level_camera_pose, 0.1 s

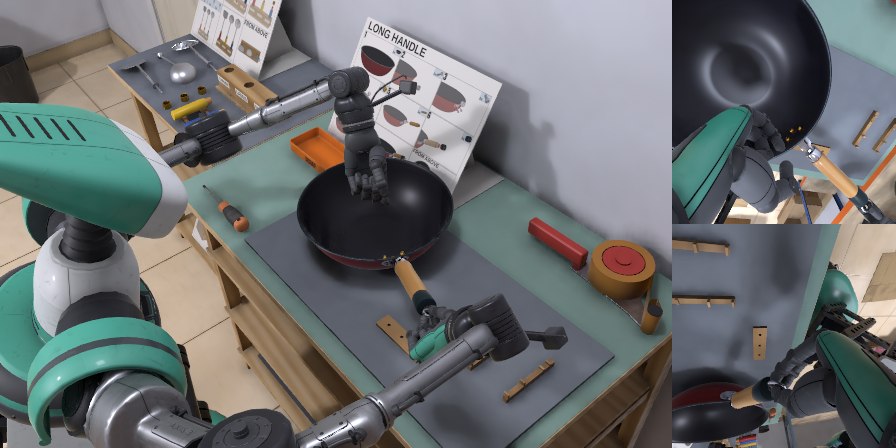R 84 787 623, -20 32 93, -32 87 -37, 1, tips 15 37 124, 24 52 126, 6 54 125, -10 43 56, -22 42 51. L 26 766 874, 16 37 -91, -5 -92 -39, 5, tips 18 -32 107, 18 -62 108, 6 -44 74, -10 -41 66, -21 -39 60. Base. Camera 952, -5 68 73, 100 8 0
R521697406480532593468587463001t500500500i500500500m500500500r500500500l500500500 L506691468516537409495408461005t500500500i500500500m500500500r500500500l500500500 B500500500

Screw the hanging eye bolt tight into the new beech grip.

R521697406480532593468587463005t500498499i500501499m500503500 Lr500501500
